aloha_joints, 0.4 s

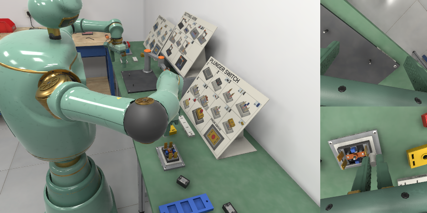R joints 120 59 -117 124 124 -93 94, 399 -260 1001, 0 1 -100, 8 100 1, 11. L joints 129 87 -117 125 -123 113 -158, 358 401 1027, 1 0 -100, -38 93 -1, 110. Torso joints 329. Base. Camera 130 -827 1537, 32 77 -56, 93 -36 4
[2.249, 1.519, -2.042, 2.173, -2.153, 1.967, -2.752, 1.00, 2.095, 1.029, -2.036, 2.164, 2.164, -1.619, 1.641, 0.10, 0.329, 0.000, 0.000, 0.000]

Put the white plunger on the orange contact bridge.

[2.249, 1.518, -2.042, 2.173, -2.154, 1.967, -2.752, 1.00, 2.063, 1.143, -2.050, 2.119, 2.121, -1.643, 1.512, 0.00, 0.329, 0.000, 0.000, 0.000]
